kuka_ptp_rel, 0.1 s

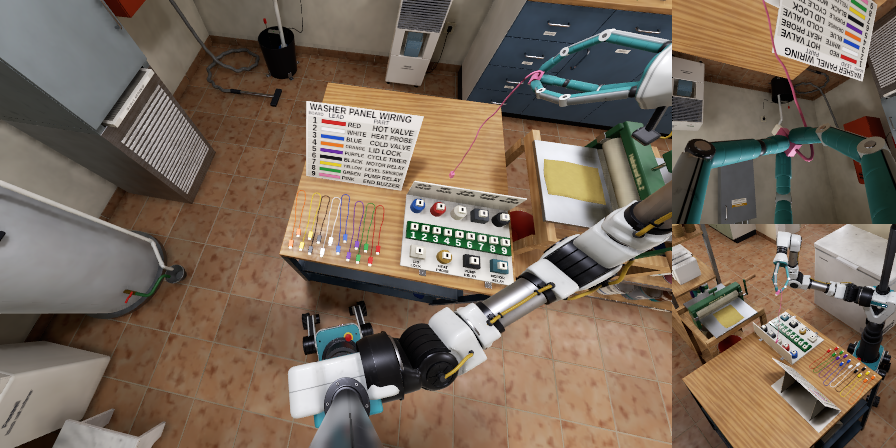R joints 134 68 -46 88 94 -109 -41, 553 -495 567, 79 24 -57, 12 85 51, 5, tips 0 -1 198, 11 6 200, -12 6 200. Torso joints 194. Base. Head -11 69. Camera 215 -21 886, 35 -6 -93, -19 -98 -1

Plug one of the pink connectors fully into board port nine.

PTP_REL {A1 -0.87, A2 0.67, A3 0.74, A4 2.67, A5 2.66, A6 0.15, A7 3.29}
GRIP(8.0)
